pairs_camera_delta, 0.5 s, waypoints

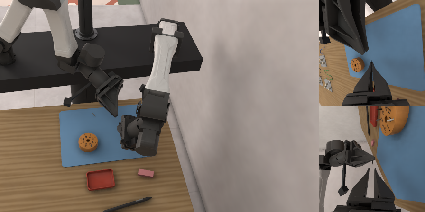R -147 24 1072, 70 71 -12, -14 30 95, 14. L -128 69 1057, -61 37 70, 79 26 55, 1. Camera 1732, 14 -63 -77

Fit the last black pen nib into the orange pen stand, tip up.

R: position x=+0 y=+0 z=+0 rotation rx=+0.0 ry=+0.0 rz=-0.1 | L: position x=-7 y=-9 z=+1 rotation rx=+5.8 ry=-6.7 rz=-4.5 grip=-1
